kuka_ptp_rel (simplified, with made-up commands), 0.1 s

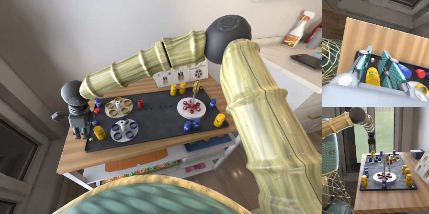R joints 113 -17 80 102 111 51 -4, 336 458 878, -15 28 -95, 89 46 0, 28. Torso joints 522. Camera 129 23 1372, 67 20 -71, 29 -96 0

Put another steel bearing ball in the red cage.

PTP_REL {A1 -0.03, A2 -0.07, A3 -0.09, A4 -0.06, A5 0.22, A6 0.02, A7 -0.27}
